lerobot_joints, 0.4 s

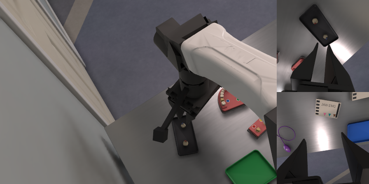R joints 1 25 73 82 90 1, 399 -296 127, 0 0 -100, 1 100 0, 75. L joints -1 24 89 66 91 -72, 425 349 64, 2 2 -100, 95 32 2, 20. Camera 190 446 669, 51 -6 -86, -49 -84 -23
{"right_j1.pos": 0.6, "right_j2.pos": 24.8, "right_j3.pos": 72.8, "right_j4.pos": 82.1, "right_j5.pos": 90.0, "right_j6.pos": 1.0, "right_grip.pos": 100, "left_j1.pos": -0.5, "left_j2.pos": 23.7, "left_j3.pos": 89.1, "left_j4.pos": 66.3, "left_j5.pos": 91.3, "left_j6.pos": -71.7, "left_grip.pos": 27}

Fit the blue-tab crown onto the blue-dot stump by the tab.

{"right_j1.pos": 0.6, "right_j2.pos": 24.8, "right_j3.pos": 72.8, "right_j4.pos": 82.1, "right_j5.pos": 90.0, "right_j6.pos": 1.0, "right_grip.pos": 100, "left_j1.pos": -1.1, "left_j2.pos": 23.0, "left_j3.pos": 93.8, "left_j4.pos": 62.7, "left_j5.pos": 90.8, "left_j6.pos": -85.4, "left_grip.pos": 27}
